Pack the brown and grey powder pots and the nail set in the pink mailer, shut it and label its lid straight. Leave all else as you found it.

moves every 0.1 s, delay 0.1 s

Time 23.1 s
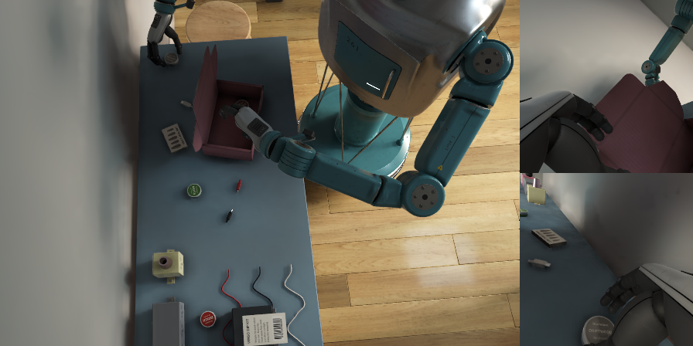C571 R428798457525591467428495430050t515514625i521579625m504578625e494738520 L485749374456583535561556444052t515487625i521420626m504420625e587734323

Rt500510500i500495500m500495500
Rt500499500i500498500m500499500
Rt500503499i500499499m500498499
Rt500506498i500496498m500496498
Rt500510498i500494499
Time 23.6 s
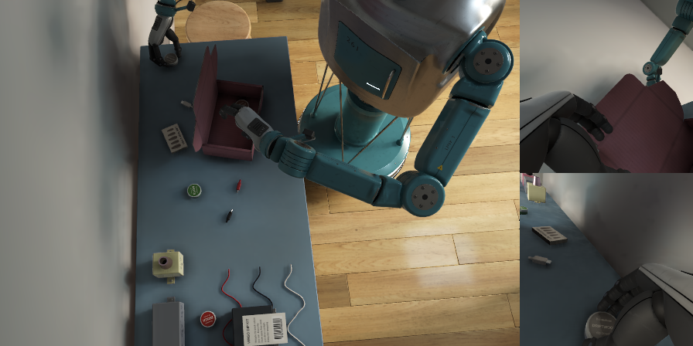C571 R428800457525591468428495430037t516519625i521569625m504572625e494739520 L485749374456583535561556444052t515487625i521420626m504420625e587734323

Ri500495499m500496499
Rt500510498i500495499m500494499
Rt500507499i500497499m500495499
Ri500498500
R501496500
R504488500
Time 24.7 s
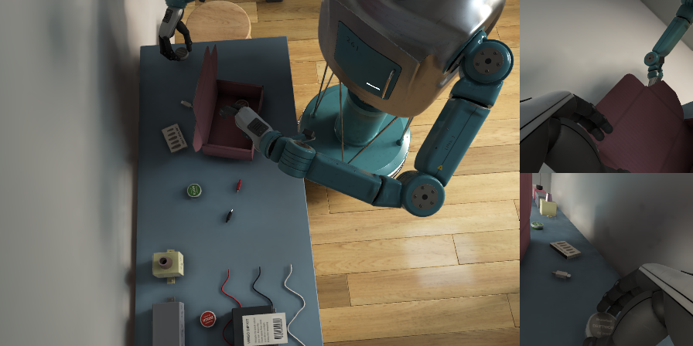C571 R441791457527589464430492429035t516520624i521568625m504572625e501734527 L485749374456583535561556444052t515487625i521420626m504420625e587734323

R554487501494496496500t499509499i499495499
R555491502494497497500t499510499
R555493501494497497500t500511498i500494499m500494499
R553493498494496496500i500495499e541498507
R550491493494496496500e535495505
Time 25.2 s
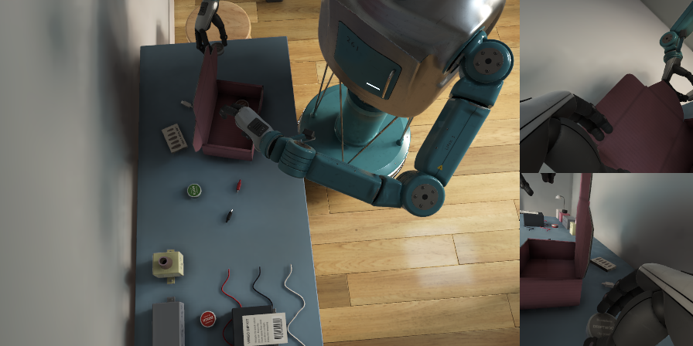C571 R470785457534583457434488426034t515520624i521567625m504572626e524735534 L485749374457583535561556444052t515487625i521420626m504420625e587734323

R545490484494495496500
R539488473494494496500
R532487464495494496500
R524487456497495496500
R515490450
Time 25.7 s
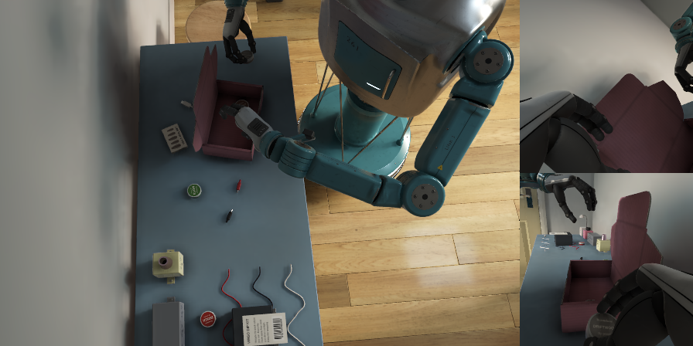C571 R490779446542577452439485422034t515520624i521567625m504572626e535735535 L485749374457583535561556444052t515487625i521420626m504420625e587734323

R505495447501500498500
R497500445503502499500
R491504445505505501500e455532466
R488506446508508503500e471547454
R486507447510511505500e483553442
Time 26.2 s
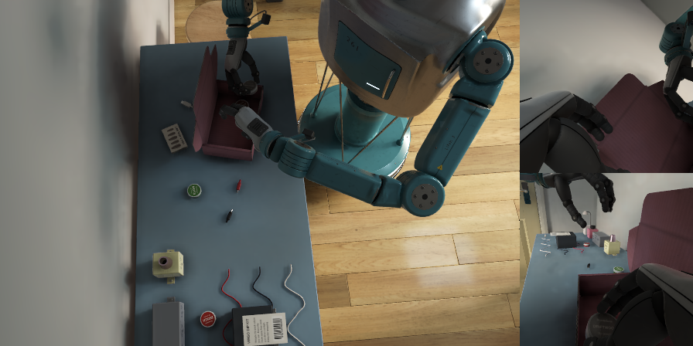C571 R493777418545578455439490421034t515520624i521567625m504572626e512743527 L485749374457583535561556444052t515487625i521420626m504420625e587734323

R485505451510514507500m501493498e489549437
R485501456510514508500e492539437
R486497465509513507500
R487494475507511506500
R491495485505507504500t501509499i500496499m500494498
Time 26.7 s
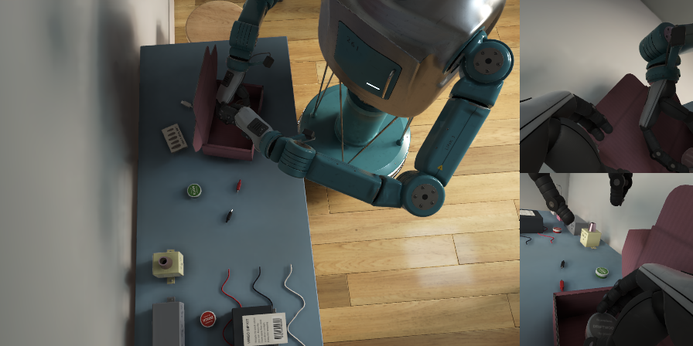C571 R484779393525589463422495437034t515520624i521567625m504571626e505765495 L485749374456583535561556444052t515487625i521420626m504420625e587733323

R496497494502503502500t501507499i500497499
hold
hold
Rt500508499
R500503500
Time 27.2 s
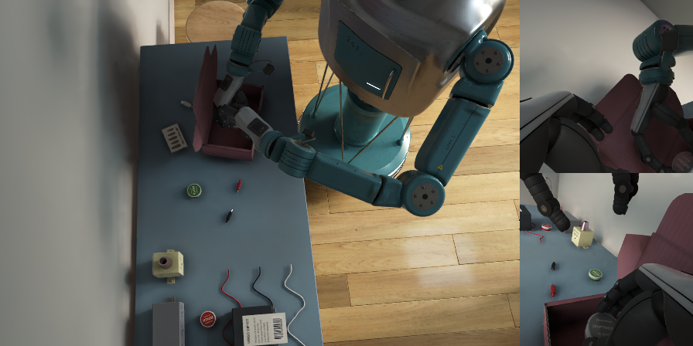C571 R482778391521591464420495441035t516519624i521567625m504571626e504767488 L485749374456583535561556444052t515487625i521420626m504420625e587734323

R501515499
R502530498
R502539497
R503540497
R503533498
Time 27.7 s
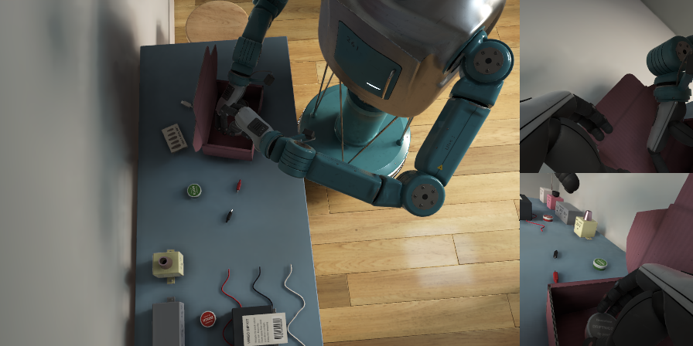C571 R483791390521591464420495440035t516519624i521567625m504571625e508769490 L485749374457583535561556444052t515487625i521420626m504420625e587734323

R502522499
R501511500
R500504500
hold
hold
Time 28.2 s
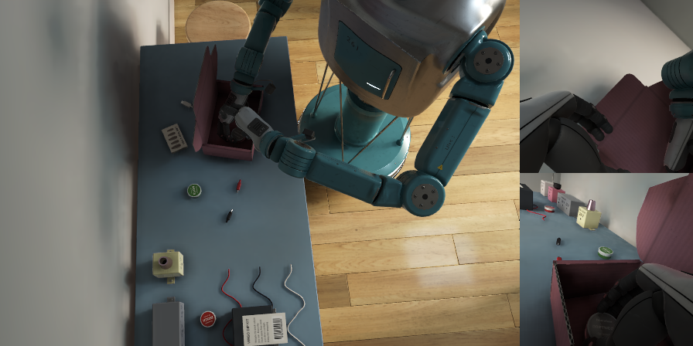C571 R484799389521591464420495440035t516519624i521567625m504571625e513770491 L485749374456583535561556444052t515487625i521420626m504420625e587734323

hold
R500499500t500504500i500499500m500498500
Rt500501500i500500501m500499500
R500499500t500499500i500501500m500501500
Rt500498500i500502500m500502500
Rt500498500m500502500
Rt500497500i500503500m500503500
Rt500495500i500509500m500507500
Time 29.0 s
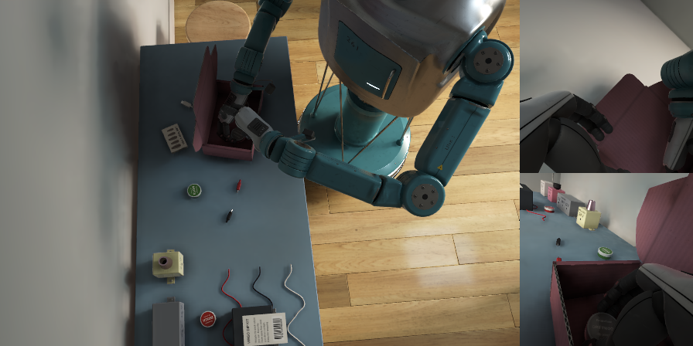C571 R483799389521591464420495440039t515517625i521569625m504573626e512770491 L485749374456583535561556444052t515487625i521420626m504420625e587734323

Rt500497500i500509500
Rt500499500
Ri500503500
R500499500i500502500 L501500499
R498492500t500494499i500507500m500506499 L509501492502502503500
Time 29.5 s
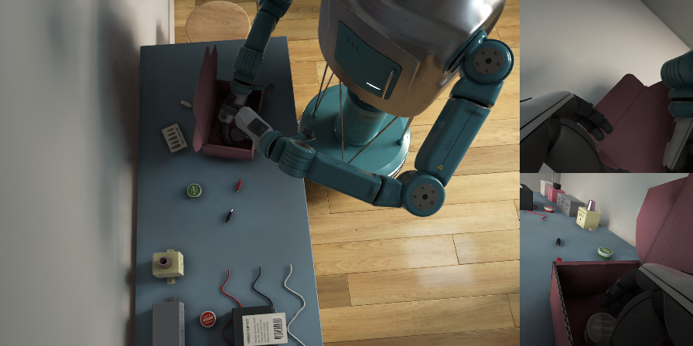C571 R483799389521591464420495440051t515514625i521578625m504580626e512770491 L485749374456583535561556444052t515487625i521420626m504420625e587734323

R496484500t500489499i500512500m500511499 L520503483504505507500
R494480500499498501500t500484500i500516500m500516500 L530504474505507510500
R493479500498497501500t500482500i500518500m500518500 L536505469506509512500e536524502
R493478502498495501500t500485499i500512500m500515500 L537505468507509512500e533521504
R495476502497493501500i500507499 L536505469507509512500e527518505
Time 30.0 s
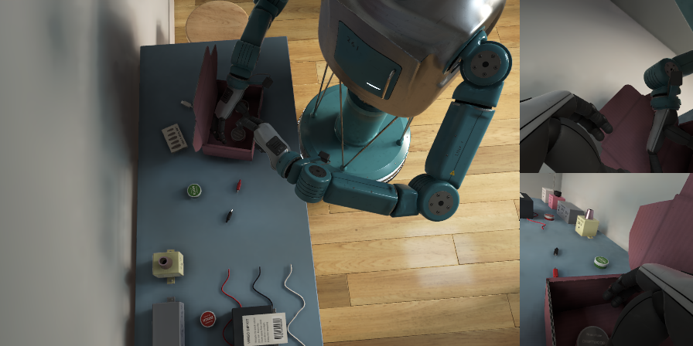C571 R481791389521591463421493439083t515498625i521596626m504596626e508768491 L496750364450574545548567443052t515487625i521420626m504420625e600743323

R497472502497491501500i500503499 L530504474505508510500
R500468502497490501500 L522503480504506507500
R503463501497490502500 L512502489502503504500
R505459500497490502500 L504501496501501501500
R506453499498489502500 L500500500
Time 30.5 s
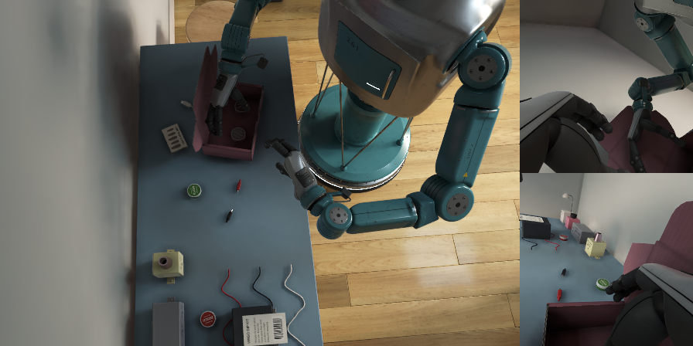C571 R480777390524589462431489429096t515490623i522604625m504605625e497762493 L509752353445561557530578445052t515487625i521420626m504420625e609749325

R506449498499488503500
R502447496500487504500
R495448495501487504500
R484452495502487504500
R474457495503487504500
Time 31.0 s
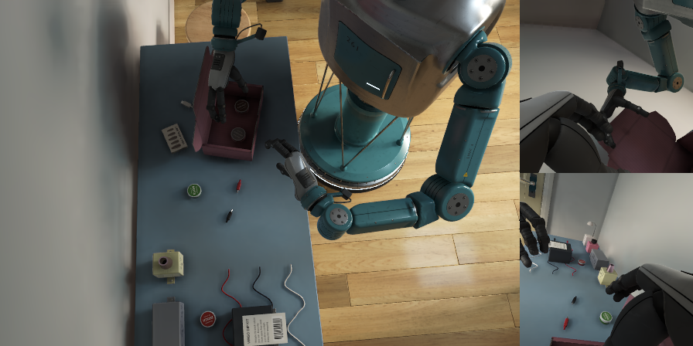C571 R482749389526591467451483415096t515489623i522604625m504605625e480751485 L510752353445561557530578445052t515487625i521420626m504420625e609749325

R464463494504486504500
R457468494505486504500
R452475494506487505500
R450482495506488506500
R449491494506488506500
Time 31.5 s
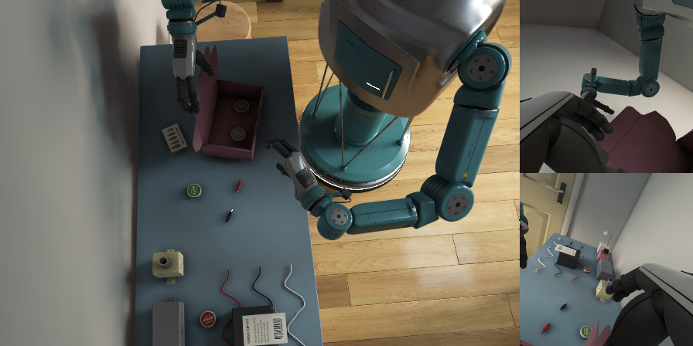C571 R462730387526595482475488404096t515489623i522604625m504605625e466734472 L510752353445561557530578445052t515487625i521420626m504420625e609749325

R450500494505488506500
R456511493505489507500
R464521493505490508500
R472534493504491508500
R479544493503492509500
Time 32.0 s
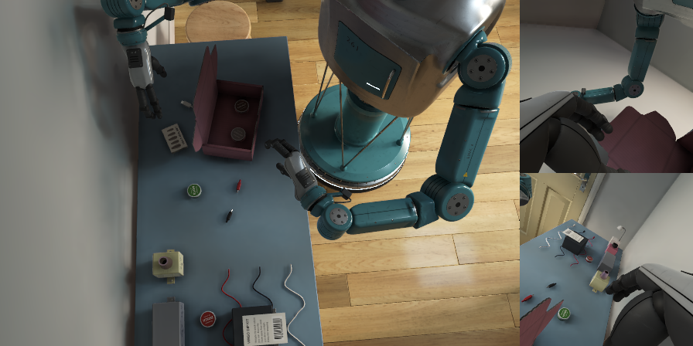C571 R438732384518598496497497400096t515489623i522604625m504605625e462723459 L510752353445561557530578445052t515487625i521420626m504420625e609749325

R488551495502492510500
R496554496500492511500
R503556499499492512500
R508556502498492513500
R511555506496491513500
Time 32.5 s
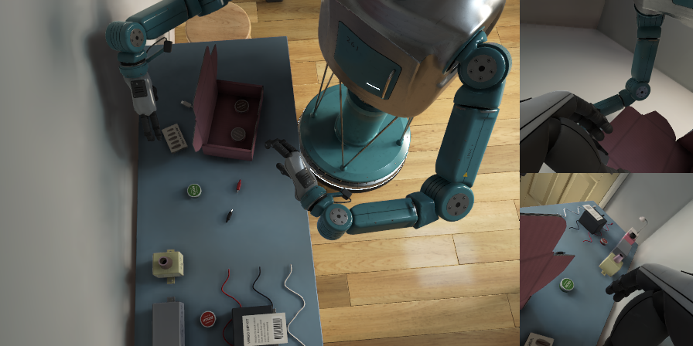C571 R432758382500600500512500401096t515489623i522604625m504605625e465732460 L510752353445561557530578445052t515487625i521420626m504420625e609749325

R512554509496489512500
R510553513496487510500
R506551515496485508500
R502542514497486505500
R500531511498489503500
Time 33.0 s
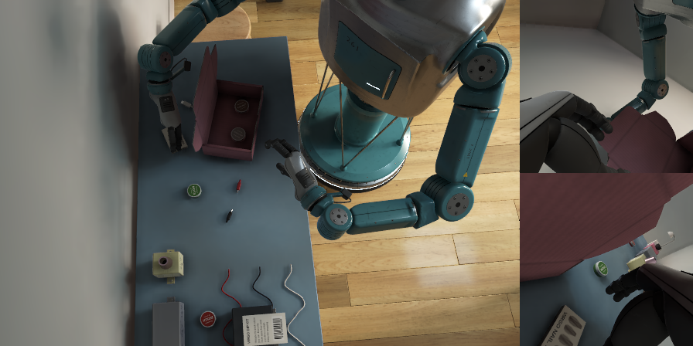C571 R437787387481598490534497406096t515489623i522604625m504605625e473746472 L510752353445561557530578445052t515487625i521420626m504420625e609749325

R500517506499493501500
hold
hold
hold
hold
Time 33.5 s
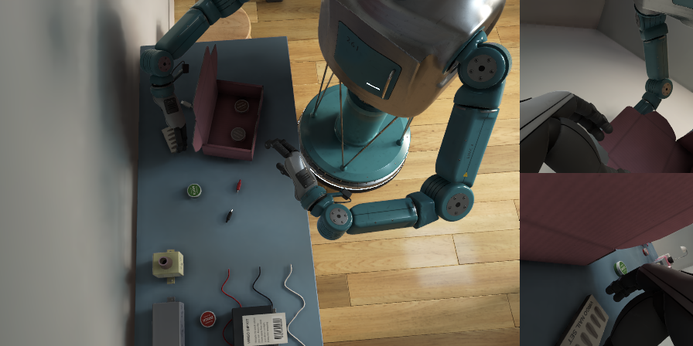C571 R436795390480597486544497410096t515489623i522604625m504605625e475748473 L510752353445561557530578445052t515487625i521420626m504420625e609749325

R499507500500501500500
R499513500
R499514500
R499510499
hold
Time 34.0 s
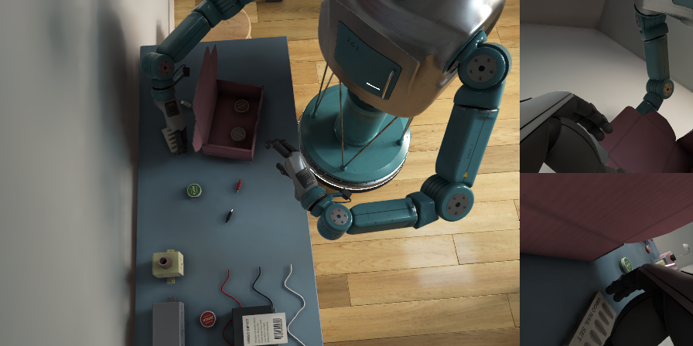C571 R436799389480597487543497410096t515489623i522604625m504605625e476749472 L510752353445561557530578445052t515487625i521420626m504420625e609749325

hold
hold
Rt500510501i500492501m500494500
Rt500515501i500486501m500489500
Rt500514501i500486500m500488500
Rt500506500i500496500m500489500
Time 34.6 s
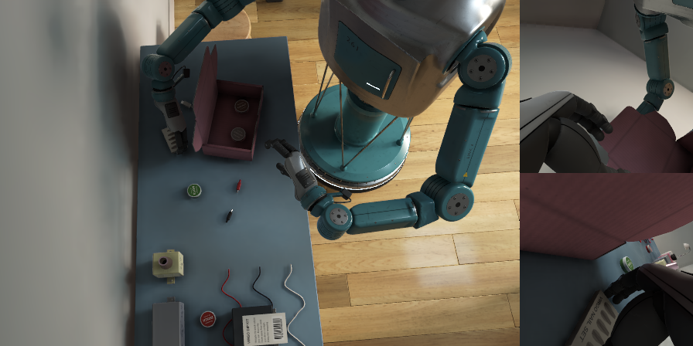C571 R436801389480597487543497410082t515499624i522595626m504597625e476749472 L510752353445561557530578445052t515487625i521420626m504420625e609749325

Ri499500501m500502500
Rt500508501i499497501m500502500
Rt500512501i499493501m500501500
Rt500510501
Rt501511501i500490501m501496500
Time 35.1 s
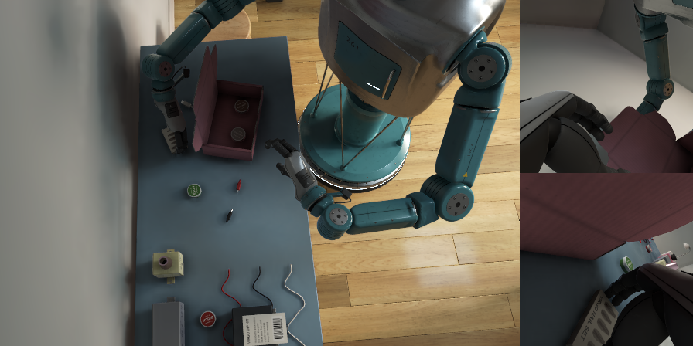C571 R436801389480597487543497410079t515502624i521596625m504596625e476749472 L510752353445561557530578445052t515487625i521420626m504420625e609749325

hold
hold
Rm500498500
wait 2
R499487498
R499473496500499500500
R500459492
R502451488500499499500
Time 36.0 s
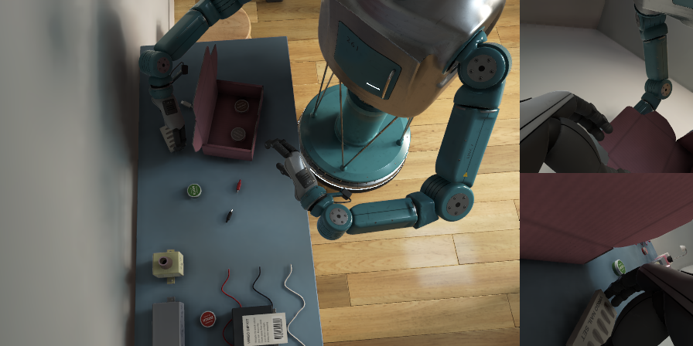C571 R436793388480597486544497410078t515502625i522595626m504594625e475748472 L510752353445561557530578445052t515487625i521420626m504420625e609749325

R504446486
R506445486501498500500
R508445486
R509445484500498500500
R510446483501498500500
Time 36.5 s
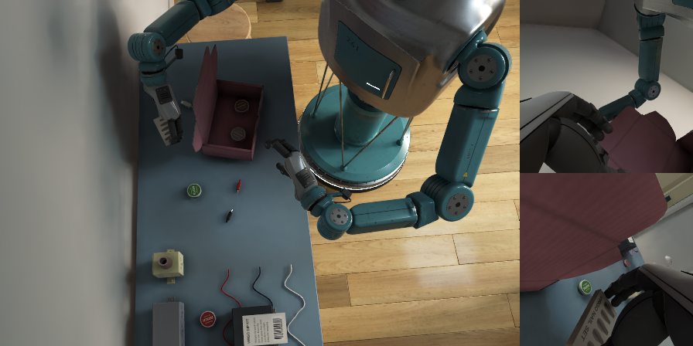C571 R438767382480597487546497411078t515502625i522595626m504594625e468739467 L510752353445561557530578445052t515487625i521420626m504420625e609749325

R513447482501498500500
R517448484501498500500
R521450486501497500500
R526455491501497501500
R532462495
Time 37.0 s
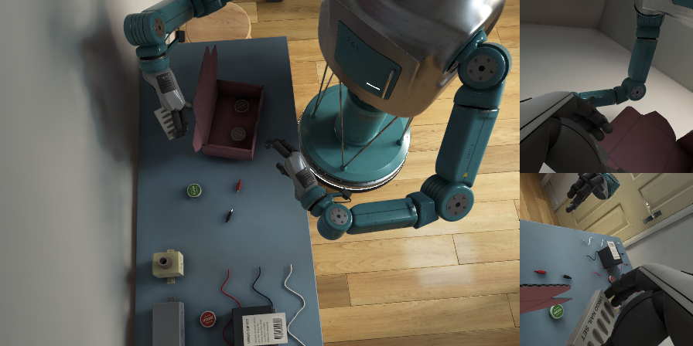C571 R447737373480597488550499413078t515502625i522595626m504594625e464727455 L510752353445561557530578445052t515487625i521420626m504420625e609749325

R536473500500498501500
R540485504
R543498508499499500500
R544509512499499499500e502513514
R537518514498498498500
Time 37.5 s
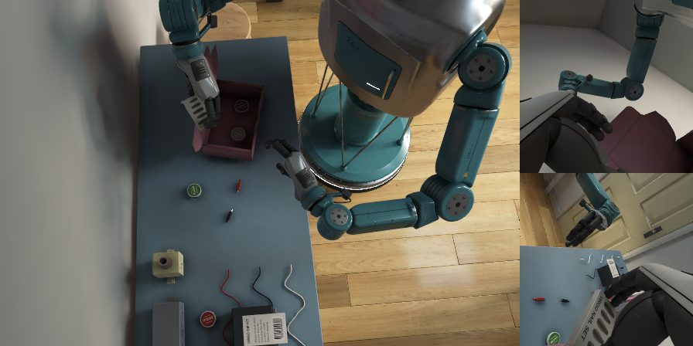C571 R468728374478597487552500415078t515502625i522595626m504594625e464726453 L510752353445561557530578445052t515487625i521420626m504420625e609749325

R528526514498498498500
R517536516498498497500
R509542517497498495500
R505539516497498495500
R504531512498498497500
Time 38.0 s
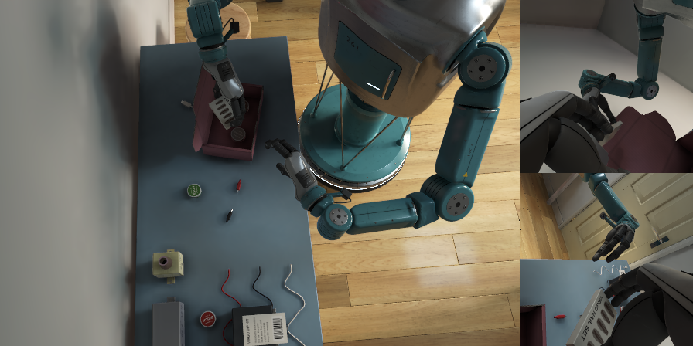C571 R480745382484597482555493417078t515502625i522595626m504594625e467737467 L510752353445561557530578445052t515487625i521420626m504420625e609749325

R502517506t502511500m499499500
R501506502
hold
hold
hold
B500502498
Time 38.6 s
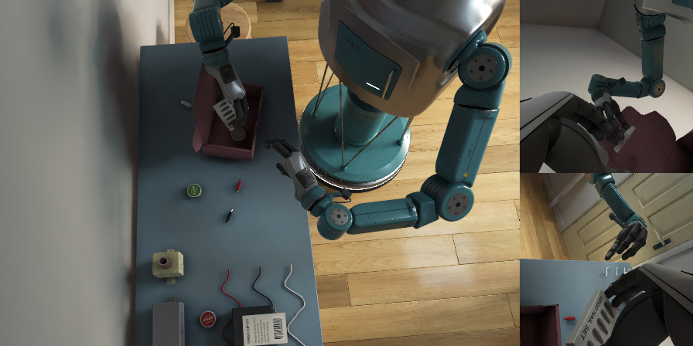C571 R481751385486597480556491417077t516502624i522595626m503593625e470741474 L510752353445561557530578445052t515487625i521420626m504420625e609749325

B500506491
B499511480
B499516469
B499522460
B499527452
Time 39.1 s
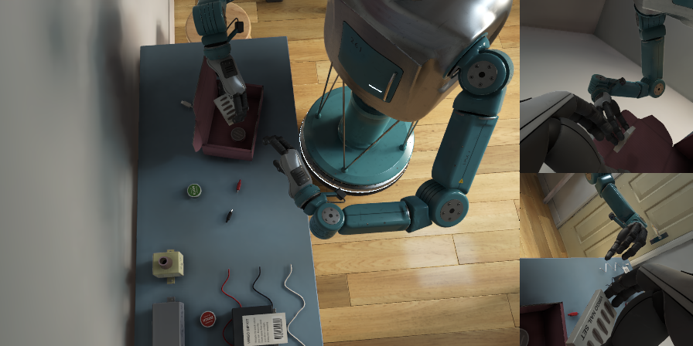C571 R481751390485597481550491414077t516502624i522595626m503593625e475741478 L508752356450561561525578443052t515487625i521420626m504420625e606749322

Rt500510500 B499531444
B499535438
B499538432
B499540428
B499541425
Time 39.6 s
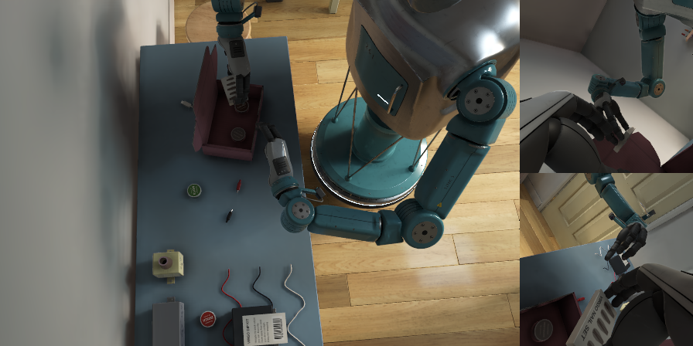C571 R484751404481597485528491404077t516502624i522595626m503593625e499741491 L502752365465561571511578439052t515487625i521420626m504420625e590749309

B499542423
B500543423
B500542424
B499540427
B499538431
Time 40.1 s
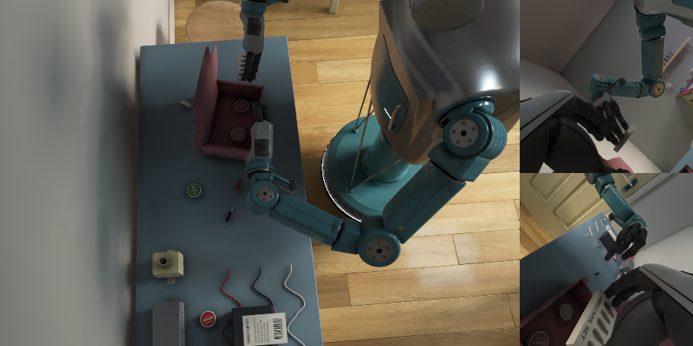C571 R493751421477597492498491400077t516502624i522595626m503593625e532741500 L499752378488561578493578438052t515487625i521420626m504420625e567749299

B499536436
B499532443
Rt499511501m501499500 B499527450
B499522458
L500500500 B499518468
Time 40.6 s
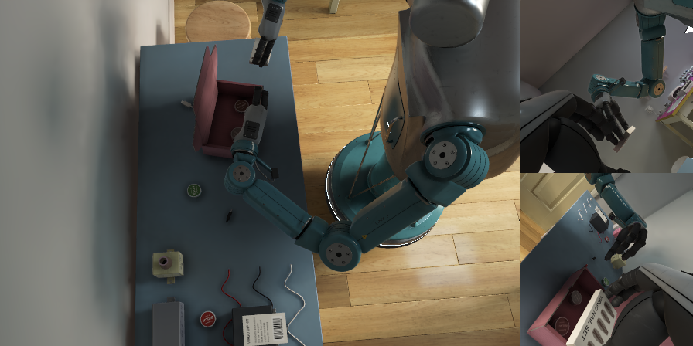C571 R503751432476597497476491403077t515502624i522595626m504593625e560741500 L499752389506561579479578441052t515487625i521420626m504420625e546749297

B500512478
B500506488
R500500501
Rt502510500i499490501
hold
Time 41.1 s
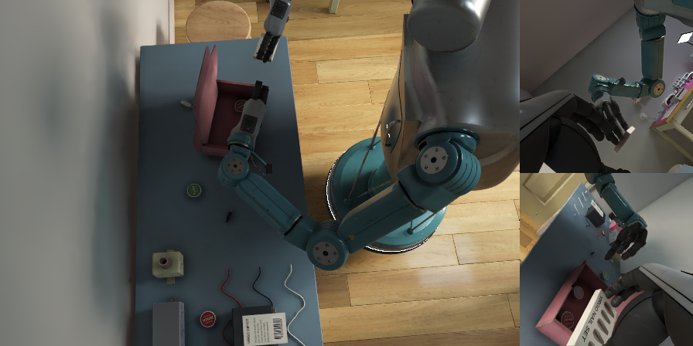C571 R506751435476597498470491405077t514502625i522595626m504593625e569741498 L499752392510561578475578443052t515487625i521420626m504420625e539749297

hold
hold
R493507492500499500500 L493496491500495501500
R486514482501498500500 L485492481499491503500
R480520474502497500500 L477490474499487504500
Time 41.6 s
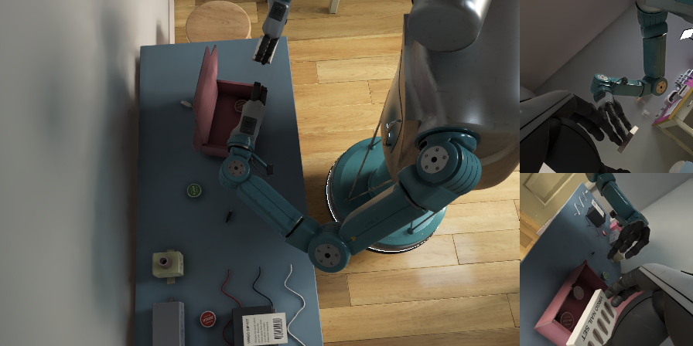C571 R504753432476597498471491405077t515502624i521595626m504593625e568742497 L497751389506561579477578441052t515487625i521420626m504420625e540748296

R477523470502497500500 L471489472499484504500
R475525468501497500500 L467490472499483504500
R474525468501497501500 L464491473499483504500e503491485
R475526469502497501500 L462493475500483504500e501492489
R475525469502497501500 L461494478500483504500
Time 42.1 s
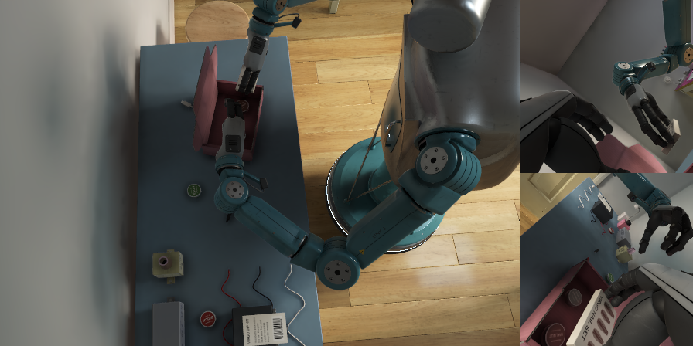C571 R491766416476597500477494403077t515502624i521595626m504593625e557746483 L479745375479562575490575435052t515487625i521420626m504420625e543745286

R476525469501496501500 L461497479500483504500
R477523471501497500500 L460500481499482504500
R481519476501498500500 L460504484500483503500
R486513483501498501500 L461506487500484503500
R493507491 L468508491500486503500
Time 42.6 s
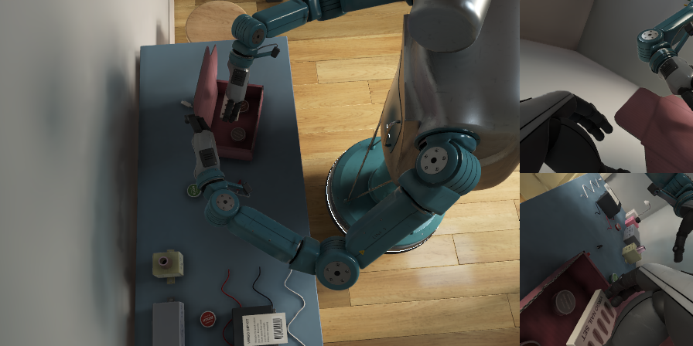C571 R480778402476597502482497402077t515502624i521595626m504593625e548747467 L457745364454560565506575434052t515487625i521420626m504420625e542744286

L477507494500490502500
R500500500 L488504497500494501500
L495501499
hold
hold
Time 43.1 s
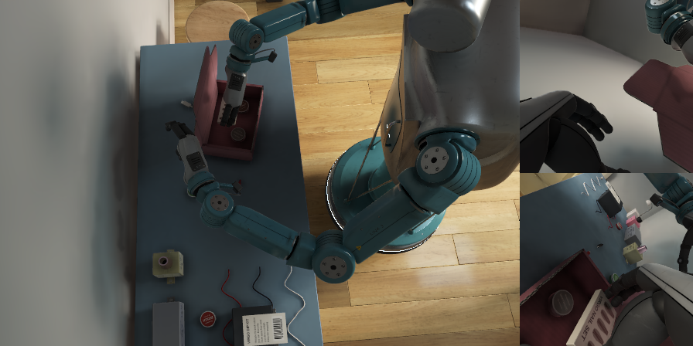C571 R478779401476597502483497402077t515502624i521595626m504593625e547747465 L448748362444559558512575435052t515487625i521420626m504420625e541745290

hold
R496507496
R492515493500499500500
R491522495
R492527499
R493532501
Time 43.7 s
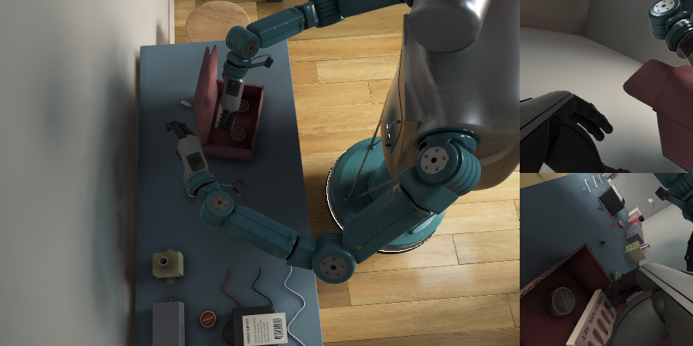C571 R476784399476597502484497401077t515502624i521595626m504593625e547748462 L448748362444559558512575435052t515487625i521420626m504420625e541745290

R493534501
R494527500
R496518500
R498509500
hold
